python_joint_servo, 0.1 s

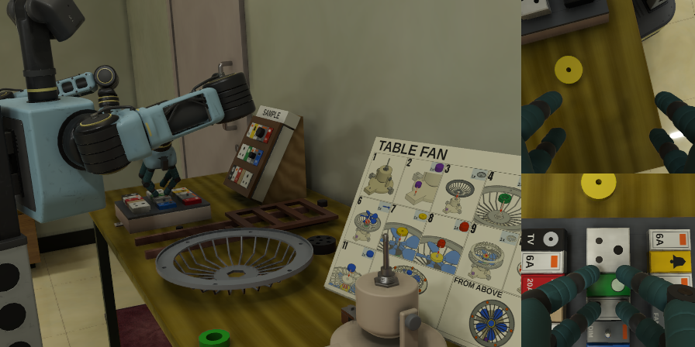R joints 103 14 -101 111 89 -56 114, 365 114 83, 11 39 -91, 97 -26 0, 13, tips 19 -14 131, 19 14 131, -19 14 131, -19 -14 131. L joints 128 88 -113 116 113 -102 1, 354 346 152, -13 -23 -97, -87 50 0, 78, tips 19 47 131, 19 -47 131, -19 -47 131, -19 47 131. Torso joints 598. Base. Camera -400 -1302 481, 60 77 -23, 78 -63 -6
right.servo_j([1.802, 0.240, -1.768, 1.937, 1.561, -0.971, 1.988])
right.gripper.move(0.013)
right.move_thumb(0.019, -0.014, 0.131)
right.move_index(0.019, 0.014, 0.131)
right.move_middle(-0.019, 0.014, 0.131)
right.move_ring(-0.019, -0.014, 0.131)
left.servo_j([2.227, 1.536, -1.980, 2.019, 1.966, -1.782, 0.026])
left.gripper.move(0.078)
left.move_thumb(0.019, 0.047, 0.131)
left.move_index(0.019, -0.047, 0.131)
left.move_middle(-0.019, -0.047, 0.131)
left.move_ring(-0.019, 0.047, 0.131)
torso.move(0.598)
base.move(0.000, 0.000, 0.000)

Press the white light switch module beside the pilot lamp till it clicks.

right.servo_j([1.770, 0.230, -1.803, 1.927, 1.516, -0.943, 1.998])
right.move_thumb(0.019, -0.015, 0.131)
right.move_index(0.019, 0.015, 0.131)
right.move_middle(-0.019, 0.015, 0.132)
right.move_ring(-0.019, -0.015, 0.132)
left.servo_j([2.224, 1.531, -1.983, 2.011, 1.966, -1.779, 0.021])
left.move_ring(-0.019, 0.046, 0.131)
